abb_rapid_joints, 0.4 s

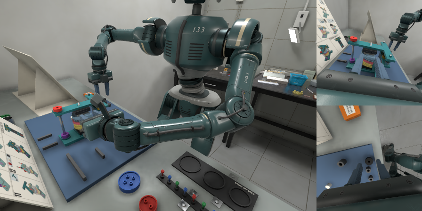R joints 113 89 -129 131 -101 78 -39, 300 -352 904, 0 0 -100, -99 12 0, 41. L joints 56 13 -60 61 130 -59 96, 529 -96 974, -12 -98 -17, -99 13 0, 32. Torso joints 407. Base. Camera 759 342 1249, -72 -52 -46, -60 80 3
T_ROB_R: MoveAbsJ [113.0,89.0,-128.9,131.5,-100.6,78.0,-39.3], vmax, fine, tool0;
T_ROB_R: g_MoveTo 41.1;
T_ROB_L: MoveAbsJ [56.5,13.1,-60.0,60.7,129.8,-59.1,96.2], vmax, fine, tool0;
T_ROB_L: g_MoveTo 32.5;
Set_torso [406.9];
Set_base [0.0,0.0,0.0];

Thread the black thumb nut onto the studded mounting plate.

T_ROB_R: MoveAbsJ [113.0,89.0,-128.9,131.5,-100.5,78.0,-39.3], vmax, fine, tool0;
T_ROB_L: g_MoveTo 64.5;
Set_base [-0.1,-0.2,0.0];
